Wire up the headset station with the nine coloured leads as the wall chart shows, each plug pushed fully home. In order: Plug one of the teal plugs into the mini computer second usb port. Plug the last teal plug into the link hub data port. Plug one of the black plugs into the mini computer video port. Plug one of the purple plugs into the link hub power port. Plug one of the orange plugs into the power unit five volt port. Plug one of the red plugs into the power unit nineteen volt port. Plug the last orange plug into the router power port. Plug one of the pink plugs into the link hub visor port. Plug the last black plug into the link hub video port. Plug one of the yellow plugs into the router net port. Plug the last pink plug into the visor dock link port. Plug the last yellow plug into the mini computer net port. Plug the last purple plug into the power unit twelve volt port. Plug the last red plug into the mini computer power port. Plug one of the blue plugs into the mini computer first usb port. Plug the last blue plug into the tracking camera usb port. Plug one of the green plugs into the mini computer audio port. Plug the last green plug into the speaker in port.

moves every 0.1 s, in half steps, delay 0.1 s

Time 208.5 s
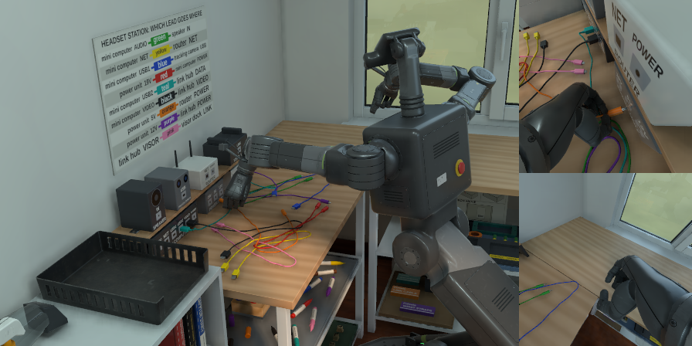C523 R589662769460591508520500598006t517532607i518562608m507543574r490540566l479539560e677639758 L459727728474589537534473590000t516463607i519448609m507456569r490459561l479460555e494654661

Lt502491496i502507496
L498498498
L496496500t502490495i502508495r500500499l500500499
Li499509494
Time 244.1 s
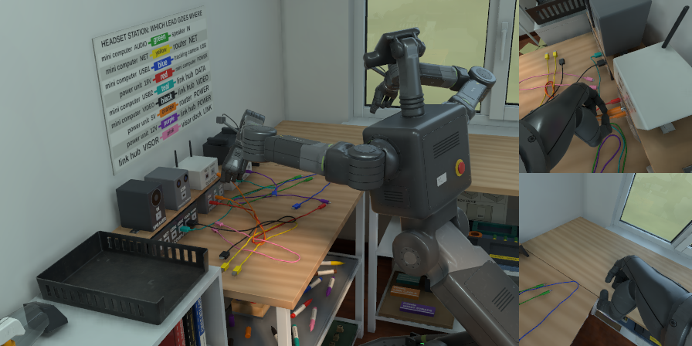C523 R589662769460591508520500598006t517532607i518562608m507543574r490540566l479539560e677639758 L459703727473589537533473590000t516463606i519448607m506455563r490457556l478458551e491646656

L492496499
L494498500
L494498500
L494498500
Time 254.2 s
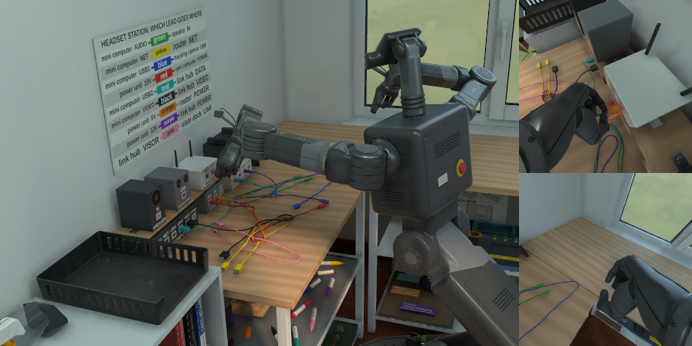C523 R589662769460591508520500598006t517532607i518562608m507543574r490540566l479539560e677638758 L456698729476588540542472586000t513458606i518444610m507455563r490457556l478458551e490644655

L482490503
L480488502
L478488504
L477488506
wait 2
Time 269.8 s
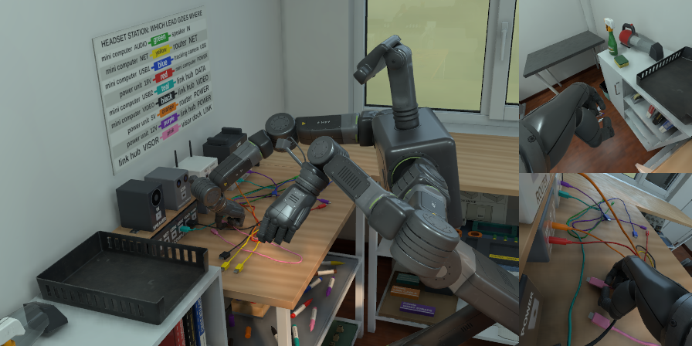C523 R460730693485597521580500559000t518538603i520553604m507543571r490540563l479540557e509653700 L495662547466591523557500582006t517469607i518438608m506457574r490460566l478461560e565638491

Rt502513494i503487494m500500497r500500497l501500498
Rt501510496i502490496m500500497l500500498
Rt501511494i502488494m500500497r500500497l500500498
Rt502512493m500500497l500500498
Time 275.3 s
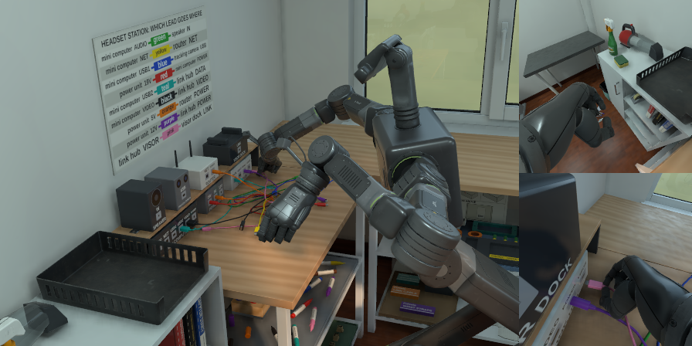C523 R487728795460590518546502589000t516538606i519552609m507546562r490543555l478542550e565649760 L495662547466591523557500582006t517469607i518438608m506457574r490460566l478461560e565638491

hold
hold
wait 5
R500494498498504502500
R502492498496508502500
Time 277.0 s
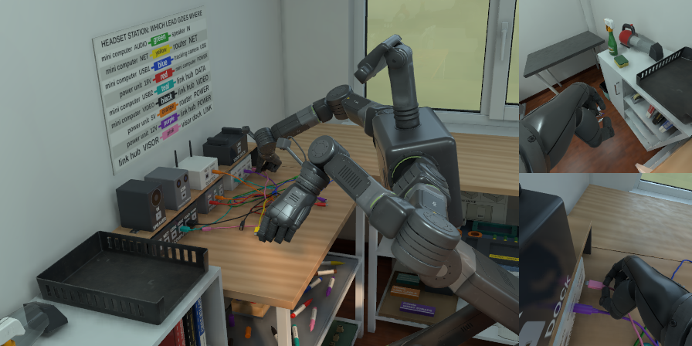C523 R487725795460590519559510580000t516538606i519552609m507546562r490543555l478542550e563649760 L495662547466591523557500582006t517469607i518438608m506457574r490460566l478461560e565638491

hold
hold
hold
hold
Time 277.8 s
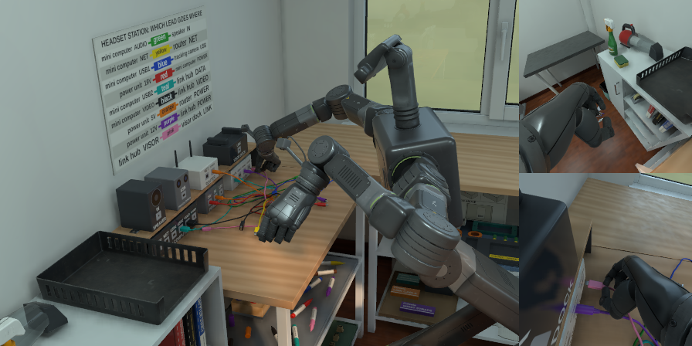C523 R487725795461591512560515579000t516538606i519552609m507546562r490543555l478542550e563648760 L495662547466591523557500582006t517469607i518438608m506457574r490460566l478461560e565638491

R502496498484500499500
R500496498484500499500
hold
R498496500496500500500
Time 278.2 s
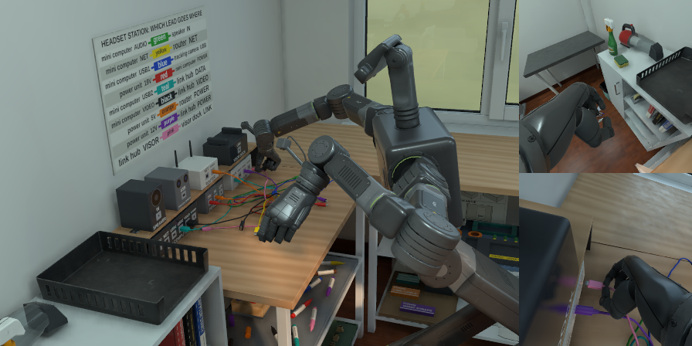C523 R487725794462592503560522577000t516538606i519552609m507546562r490543555l478542550e563648760 L495662547466591523557500582006t517469607i518438608m506457574r490460566l478461560e565638491

hold
hold
hold
R496498500
R494496502e490494497
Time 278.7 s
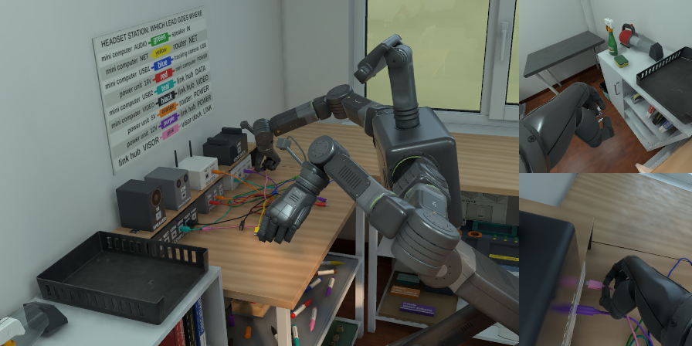C523 R487725795462592503560523577000t516538606i519552609m507546562r490543555l478542550e563648760 L495662547466591523557500582006t517469607i518438608m506457574r490460566l478461560e565638491

R492496503e490490495
R494496504e488498497
R494496504e492500497
R490498501t505518489i504482487
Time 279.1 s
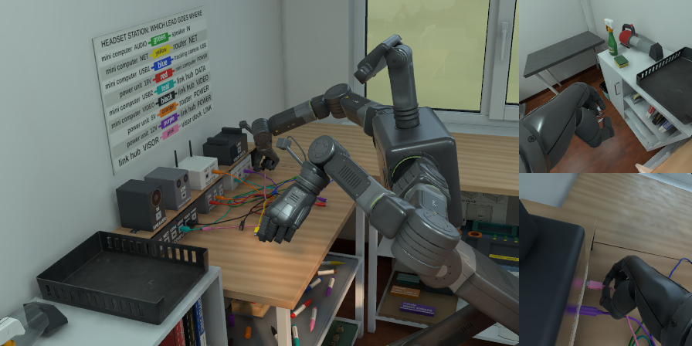C523 R486725795462592503560523577000t515539606i519552609m507546562r490543555l478542550e561648759 L495662547466591523557500582006t517469607i518438608m506457574r490460566l478461560e565638491

R490494501t505521486i504480484l500499501
R490490501502500500500t506523483i505478481
R490486501504500500500t507526481i506476479
R488486501506500500500t508528478i507474476
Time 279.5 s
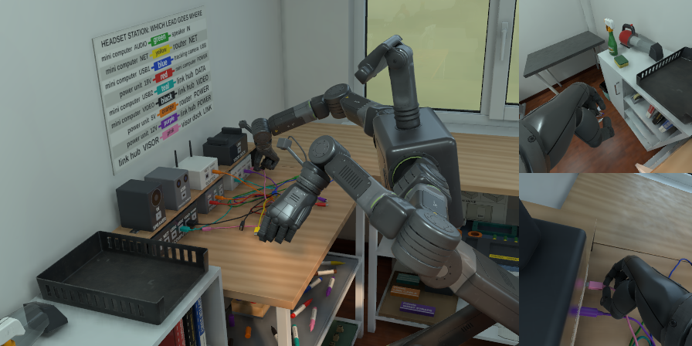C523 R486724796462593504561521577000t515539606i519552608m507546563r490543555l478541551e561647759 L496662547466591523557500582006t517469607i518438608m506457574r490460566l478461560e565638491

R488484501t508528477i507473475
R486484501504498502500
R486486501504498502500
hold
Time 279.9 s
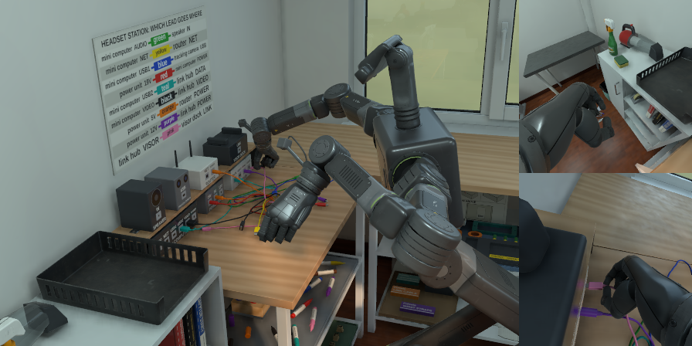C523 R486722796463593507561519577000t514541605i519554608m507546563r490543555l478541551e561647759 L496662547466591523557500582006t517469607i518438608m506457574r490460566l478461560e565638491

hold
hold
R492496497
R498498498
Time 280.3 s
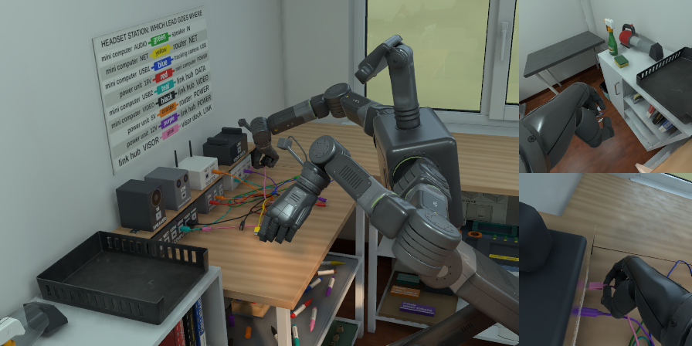C523 R486722796463592507561519577000t515541605i519554608m507546563r490543555l478541551e561647759 L496662547466591523557500582006t517469607i518438608m506457574r490460566l478461560e565638491

R504498496500500500500
R508498497
hold
R506498498t508523483i506474479l500501499
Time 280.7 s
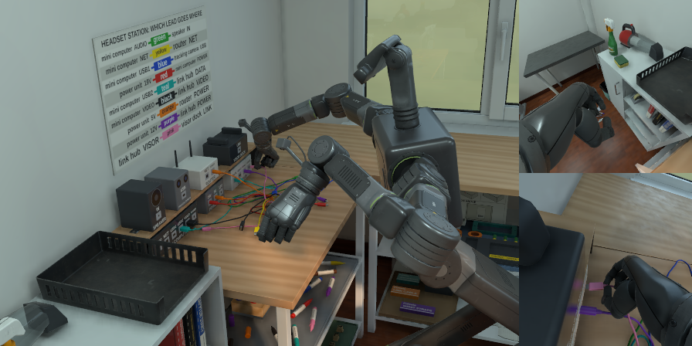C523 R486722795463592507561519577000t514542604i519554608m507546563r490543555l478541551e562647760 L495662547466591523557500582006t517469607i518438608m506457574r490460566l478461560e565638491

Rt507519487i505477483m500500498r500501499
Rt506515491i504480487r500501498l500501498
Rt506512494i503484490r500501499
Rm499500500l501500500
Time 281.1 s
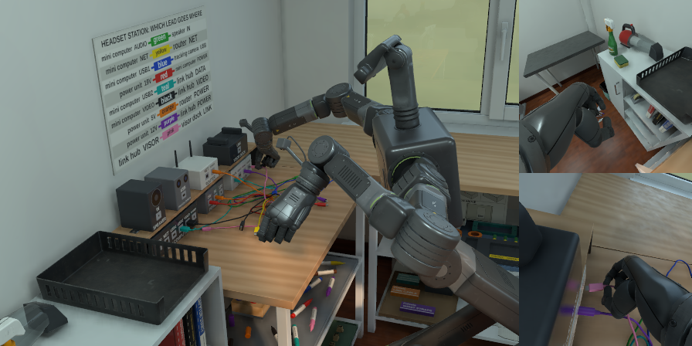C523 R487722795463592507561519577000t513541605i519553609m507546561r490544554l477543549e562647760 L495662547466591523557500582006t517469607i518438608m506457574r490460566l478461560e565638491

R502500498
R502502496502500498500m500500501r500500501l501499501
R502504494504500498500
R500504494504500496500
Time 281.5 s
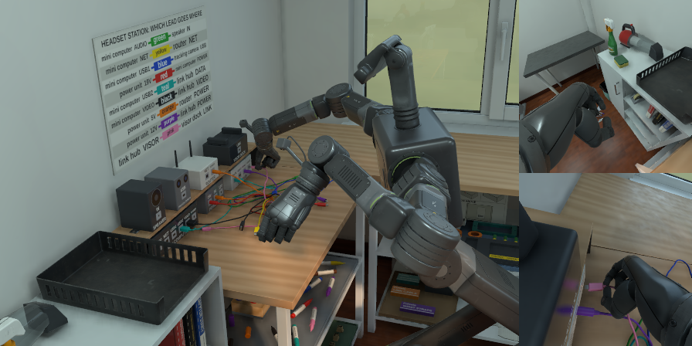C523 R487723795463593508561517577000t514540606i519553609m507546561r490544555l478542550e562647760 L495662547466591523557500582006t517469607i518438608m506457574r490460566l478461560e565638491

R500504494504500498500
R500502496
R502500496502500500500
hold
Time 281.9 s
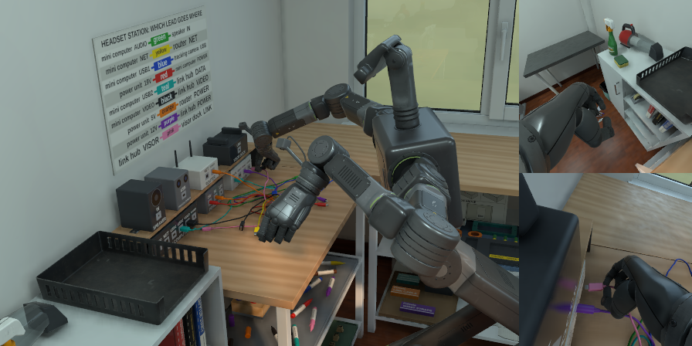C523 R487724794464593510561516578000t514540606i519553609m507546562r490544555l478542550e561647759 L495662547466591523557500582006t517469607i518438608m506457574r490460566l478461560e565638491

hold
hold
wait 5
R521494494500502496500
R541492487501506490500
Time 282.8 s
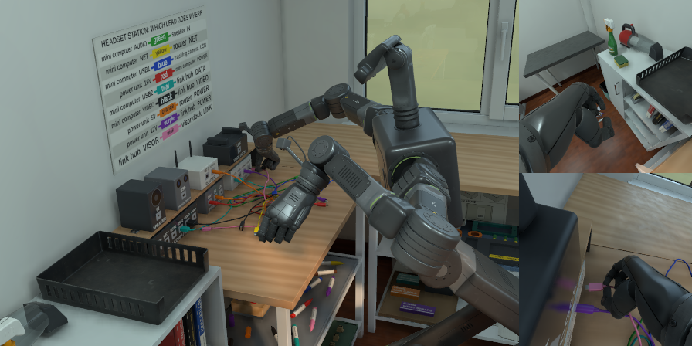C523 R487724794464593510561515578000t514540606i519553609m507546562r490544555l478542550e561647759 L495662547466591523557500582006t517469607i518438608m506457574r490460566l478461560e565638491

R561492485499514482500
R571496485498518476500
R576504498498522474500t506517489i504482486m500499501l500500501
R572512509498522474500t507519487i505479484
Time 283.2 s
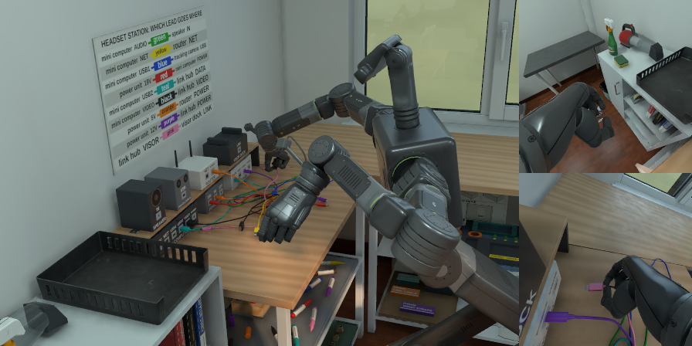C523 R502723792480597513571506570000t514540606i519553609m507545562r490544555l478542550e566647761 L495662547466591523557500582006t517469607i518438608m506457574r490460566l478461560e565638491

R545518519497516482500
R514520523t506515491i504483488m500501499l500501500
R497520516t506514492i504485489m500501500
R498520506500500498500l501500500
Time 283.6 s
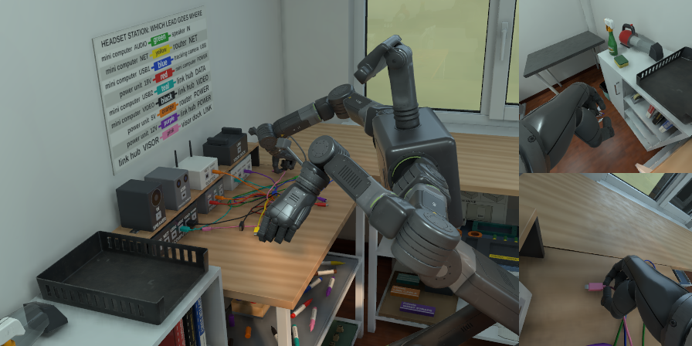C523 R507728796489599513576501565000t514540605i519553609m507546562r490544555l477542551e564649760 L495662547466591523557500582006t517469607i518438608m506457574r490460566l478461560e565638491

R500514500
R500508500i503485489l500499500
Rt505509495i502490493m500499503r500498502l500499501
Rt504499499i500501497m500499504r500499503l501498505
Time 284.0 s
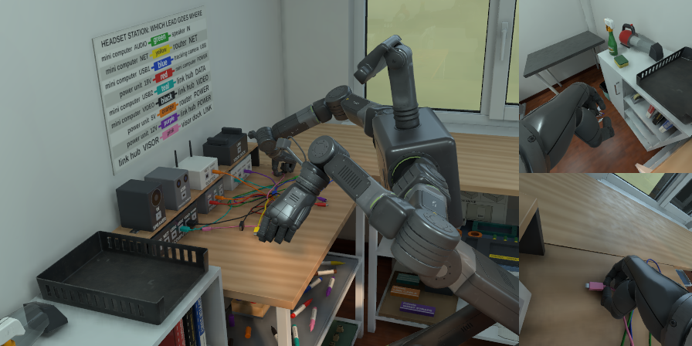C523 R507730796489599513576500565000t514540605i519553609m507546562r490544555l478542551e562649760 L495662547466591523557500582006t517469607i518438608m506457574r490460566l478461560e565638491

R500500500t504492502i499509499m500499508r500496507l501499506
Rt503492502i499510499r500498508l501498507
Rt501492502i498509500m499500506
R500498498t501494501i499504501m499499505
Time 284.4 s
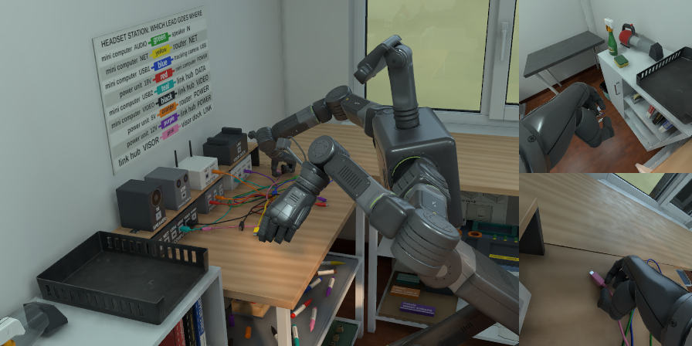C523 R507730796489599513576500565006t518533606i518562607m507544571r490540564l479539558e562649760 L495662547466591523557500582006t517469607i518438608m506457574r490460566l478461560e565638491

Ri499500500r500500502l500500501
Rt500497500i500499500
Rt499499500
Rt500505498i501496498m500500498r500500499l500500499
Rt500508497i501494497m500500497r500500497l501500497
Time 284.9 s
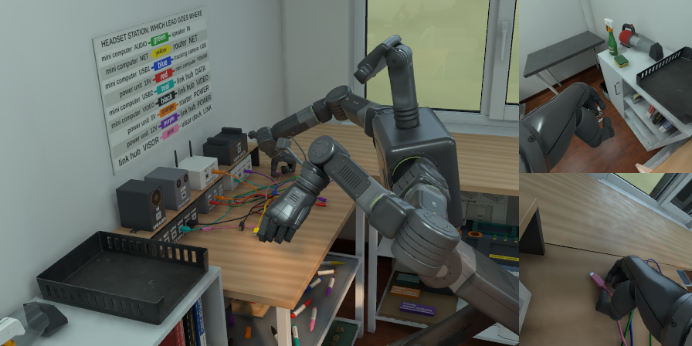C523 R507730796489599513576500565009t518529606i518563608m506543574r490540566l478539559e562649760 L495662547466591523557500582006t517469607i518438608m506457574r490460566l478461560e565638491

Rt500506498i501495498m500500497
Rt499498502i499502502m500501502r500500501l500500501
Rm500500502l500500502
Rt499495502i499504502
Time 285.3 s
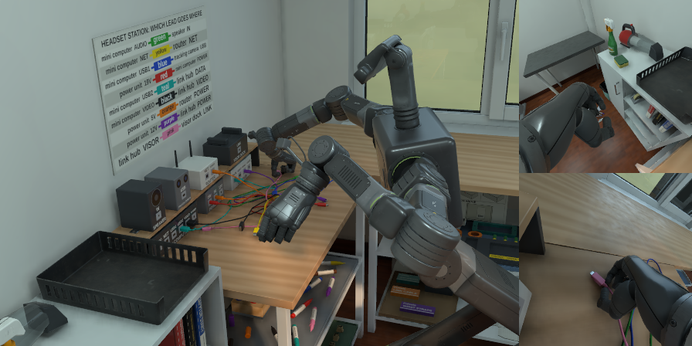C523 R507730796489599513576500565003t518534605i518560607m506543572r490540564l479539558e562649760 L495662547466591523557500582006t517469607i518438608m506457574r490460566l478461560e565638491

Rt500497501m500500501l500500501
hold
hold
hold
R500500498504514502500
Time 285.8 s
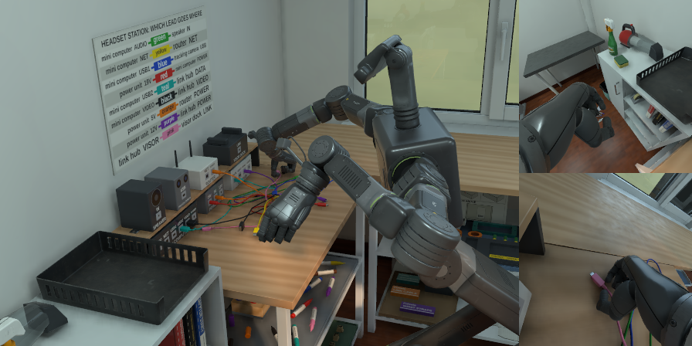C523 R507730796489599513576500565007t517531606i518563608m506543574r490540566l478539559e562649760 L495662547466591523557500582006t517469607i518438608m506457574r490460566l478461560e565638491

R498500498506526504500e475500492
R498500498508534505500
R498500500508536505500
R498500500508536503500
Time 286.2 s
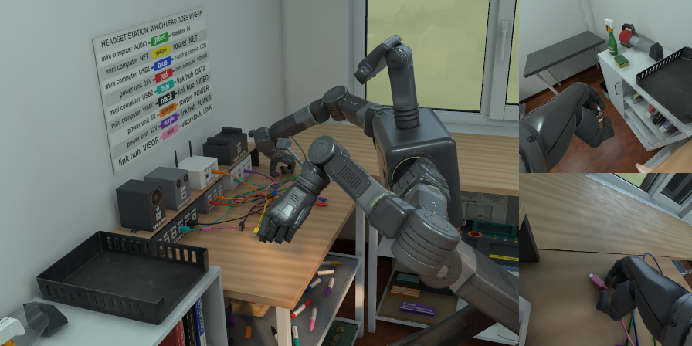C523 R507730796489598517584500554007t517531606i518563608m506543574r490540566l478539559e559649759 L495662547466591523557500582006t517469607i518438608m506457574r490460566l478461560e565638491

R498500500508532503500
R498500500504522502500t500500501
R500500500502510502500
hold
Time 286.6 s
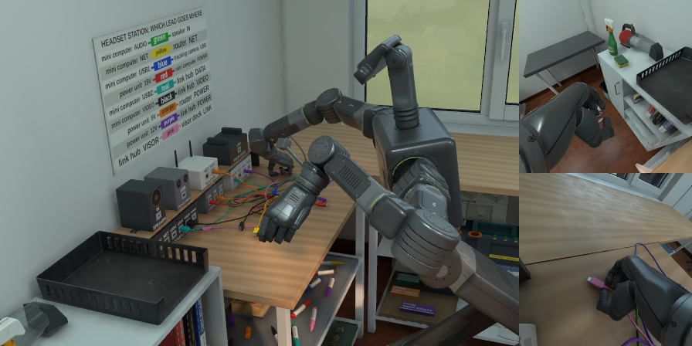C523 R506730796491597524594500534007t517531606i518563608m506543574r490540566l478539559e554651756 L495662547466591523557500582006t517469607i518438608m506457574r490460566l478461560e565638491

Rt500502500i500497500
Rt501504498i501495498
Rt501513494i502487494m500500497r500501498l501501498
Rt502520489i504482489r500500497
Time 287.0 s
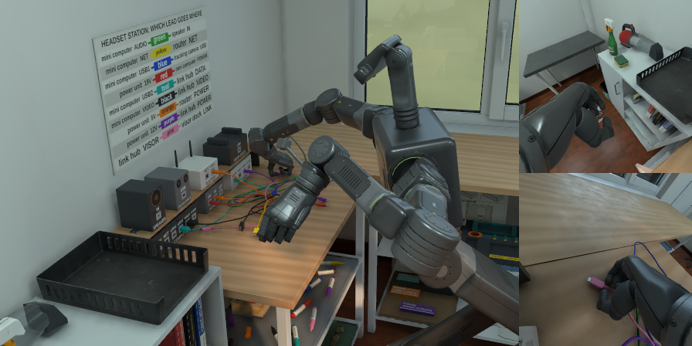C523 R506730796491597524594500534003t518534605i518560607m506543574r490540566l478539559e554651756 L495662547466591523557500582006t517469607i518438608m506457574r490460566l478461560e565638491

Rt502516492i503486492m500500497l501501497
R500496502t501509496i501493497m500500497r500500497
R500496504t500504499i500496500m500500497r500500497l500500498
Rt501508496i501492497m500500497l500500498
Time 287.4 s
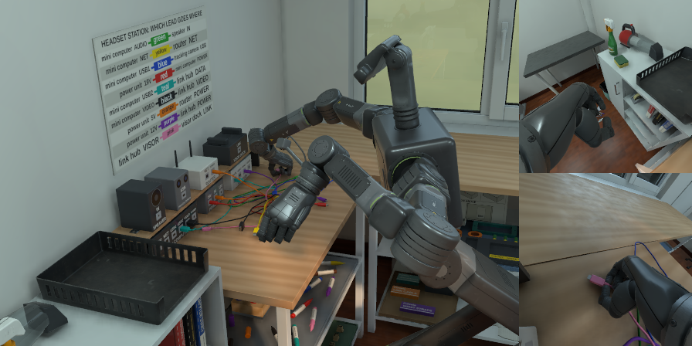C523 R506730797491597524594500534000t518540604i519555605m506543570r490540562l479540556e554651756 L495662547466591523557500582006t517469607i518438608m506457574r490460566l478461560e565638491

Rt501511495i502490495m500500497r500500497l500500498
Ri502489494m500500497l500501498
Rt501512494m500500497r500501497l500501498
Rt502512494i502488494m500500497l500501498
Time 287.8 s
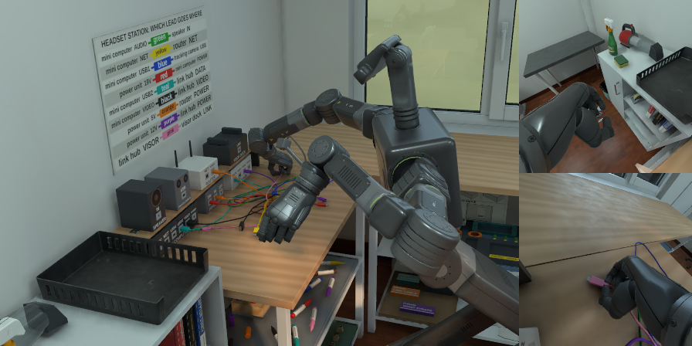C523 R506730797491597524594500534000t518540604i520555606m506543566r491540559l479541554e554651756 L495662547466591523557500582006t517469607i518438608m506457574r490460566l478461560e565638491

Rm500501498l500501498
Rr499501498
R500494500
R500488500
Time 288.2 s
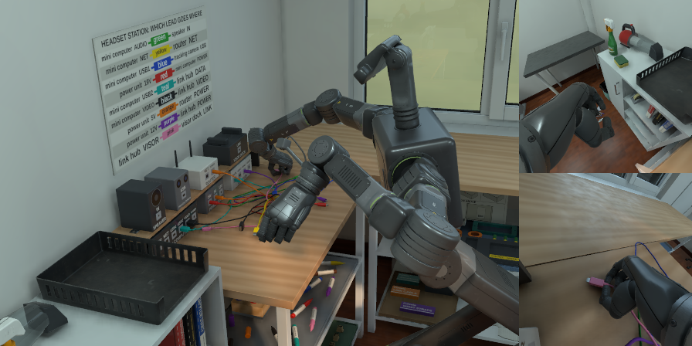C523 R506730797491597524594500534000t517541604i519555607m506544563r490541557l478542551e554651756 L495662547466591523557500582006t517469607i518438608m506457574r490460566l478461560e565638491

R500480498t502512494m500501499r500502499
R502470498
R500464498500496500500
R500464500502490500500
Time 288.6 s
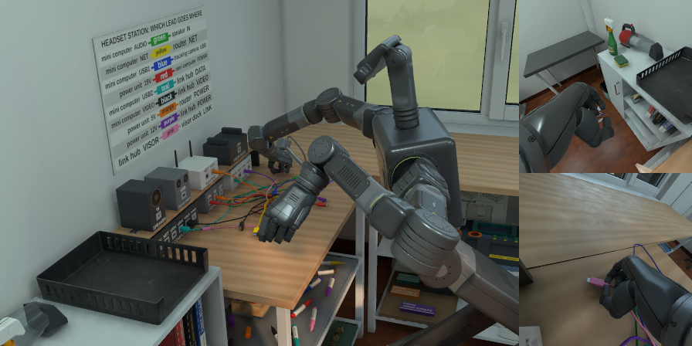C523 R506727797491597524594500534000t517541604i519555607m506545563r490543556l478542551e555650757 L495662547466591523557500582006t517469607i518438608m506457574r490460566l478461560e565638491

R494470496504482502500
R488476493506474502500
R483484491506466504500
R479494490506464504500
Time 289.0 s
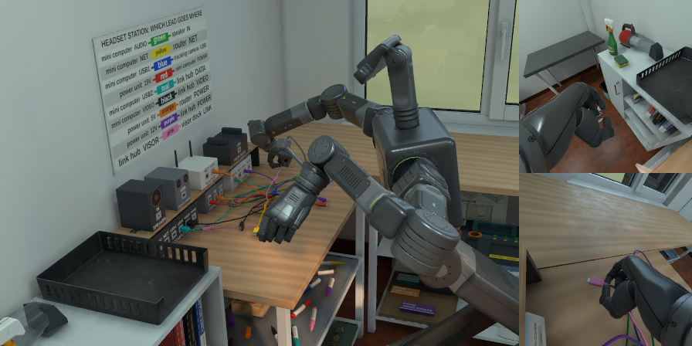C523 R505721796488596525590500544000t517541604i519555607m506545562r490543556l478542551e559647758 L495662547466591523557500582006t517469607i518438608m506457574r490460566l478461560e565638491

R479500490506462504500
R479506492506462504500
R480508495504462506500
R478510494504462506500
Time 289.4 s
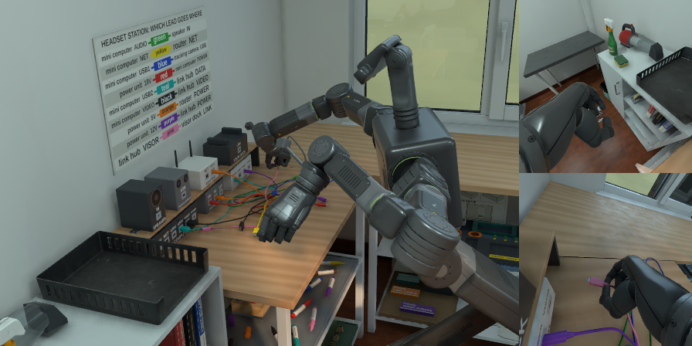C523 R500722794478595524574500568000t517541604i519555607m506545562r490543556l478542551e564647760 L495662547466591523557500582006t517469607i518438608m506457574r490460566l478461560e565638491

R478510496506462506500
R478512498506462506500
R478512500504464506500
R478512502502468506500
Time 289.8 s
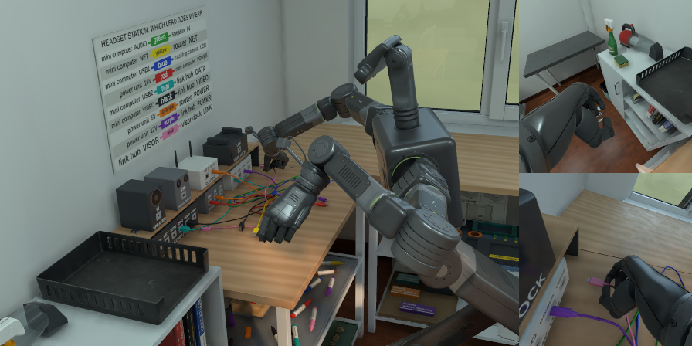C523 R495724794468593519553501585000t517541604i519555607m506545562r490543556l478542551e569648762 L495662547466591523557500582006t517469607i518438608m506457574r490460566l478461560e565638491

R476510504502476506500
R473508508502484504500
R473506506
R482502505500496500500
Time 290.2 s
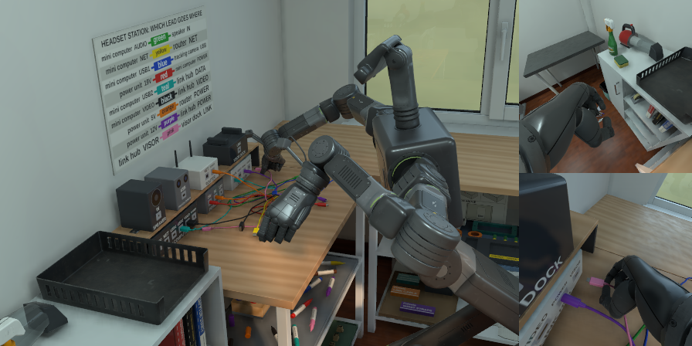C523 R489727795463592515540501592000t517541604i519555607m506545562r490543556l478542551e567649761 L495662547466591523557500582006t517469607i518438608m506457574r490460566l478461560e565638491

R490500501
R498496502
hold
hold
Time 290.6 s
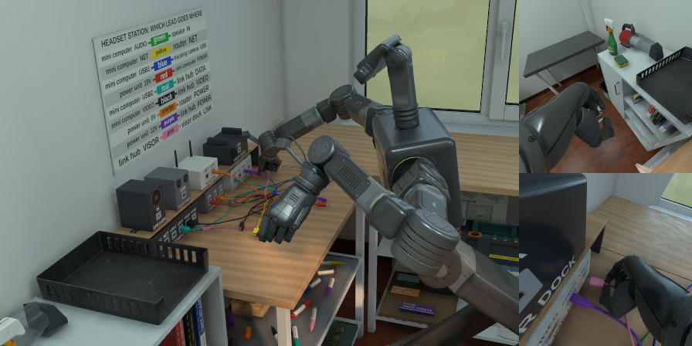C523 R487727795463592514539502592000t517541604i519555607m506545562r490543556l478542551e566649761 L495662547466591523557500582006t517469607i518438608m506457574r490460566l478461560e565638491

hold
R500498500498506506500
R498498498493512512500
R498498498491516513500
R498498498491516513500
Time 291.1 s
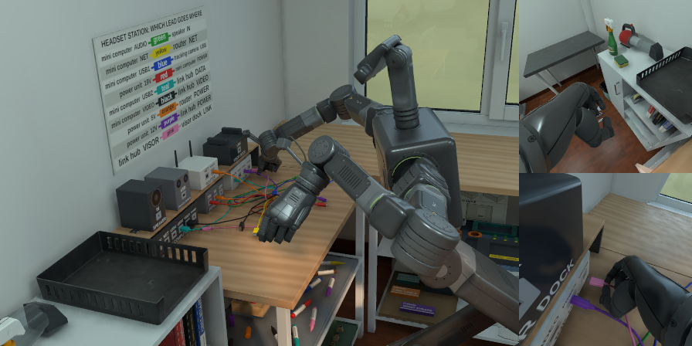C523 R487727795459590514543506590000t517541604i519555607m506545562r490543556l478542551e567649761 L495662547466591523557500582006t517469607i518438608m506457574r490460566l478461560e565638491

R498498498493516514500
R498498498493514512500
R496496498495508508500
hold
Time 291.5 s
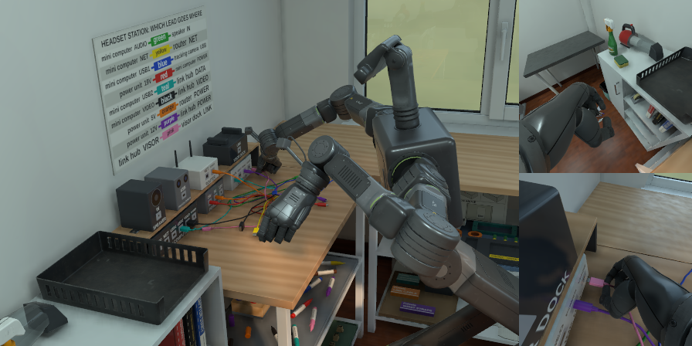C523 R486727795453587514552515584000t517541604i519555607m506545562r490543556l478542551e567649761 L495662547466591523557500582006t517469607i518438608m506457574r490460566l478461560e565638491

R498498500
R500498500
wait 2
R500496500
hold
R498494500
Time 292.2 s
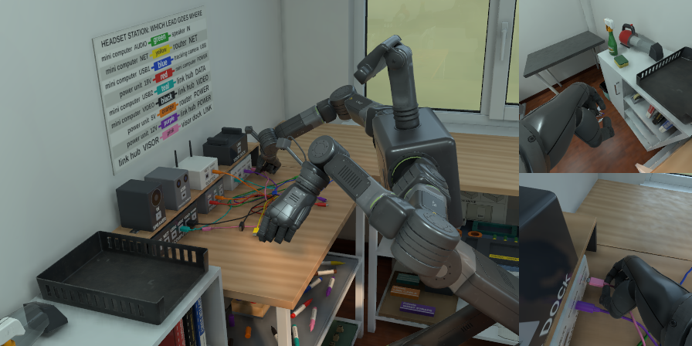C523 R486727795453587513552515584000t517541604i519555607m506545562r490543556l478542551e566649761 L495662547466591523557500582006t517469607i518438608m506457574r490460566l478461560e565638491

R496496500
R494496502
R494498502
R492498501t503513493i503486491
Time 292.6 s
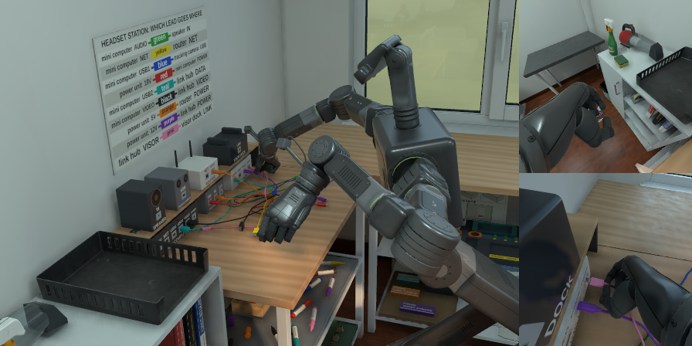C523 R485727795453587513552515584000t517541604i519555607m506545562r490543556l478542551e566649761 L495662547466591523557500582006t517469607i518438608m506457574r490460566l478461560e565638491

R490498501t504516491i504483489
R490496501t504518488i504481486
Rt505520486i505481486
Rt505523482i505479482
